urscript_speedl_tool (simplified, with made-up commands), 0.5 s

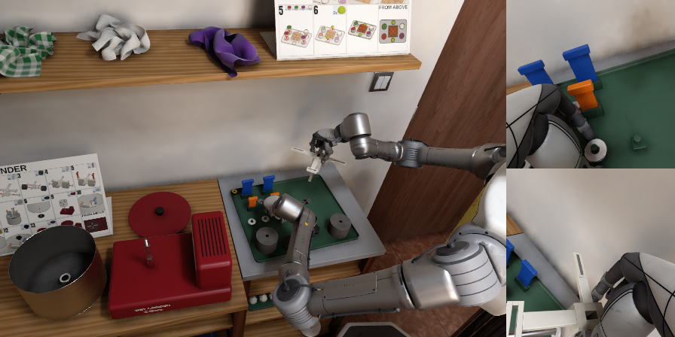R 308 852 1015, 0 100 0, -54 0 84, 18, tips 15 28 133, 18 77 135, 7 48 68, -11 46 60. L 177 1074 908, 22 97 14, 53 0 -85, 22, tips 14 -24 134, 16 -77 136, 7 -47 80, -11 -43 71. Base. Camera 1915, 5 67 74, 100 -7 0

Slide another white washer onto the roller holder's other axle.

right: speedl(in_tool([0.000, 0.000, 0.000, 0.00, 0.00, 0.00]), a=5)
right: rq_move(246)
right: set_thumb([0.000, 0.000, 0.000])
right: set_index([0.000, 0.000, 0.000])
right: set_middle([0.000, 0.000, 0.000])
right: set_ring([0.000, 0.000, 0.000])
left: speedl(in_tool([0.002, 0.000, 0.002, 0.00, 0.00, 0.00]), a=5)
left: rq_move(224)
left: set_thumb([0.001, -0.008, 0.000])
left: set_index([0.000, 0.008, -0.002])
left: set_middle([0.000, 0.000, 0.000])
left: set_ring([0.000, 0.000, 0.000])
set_base([0.000, 0.000, 0.000])
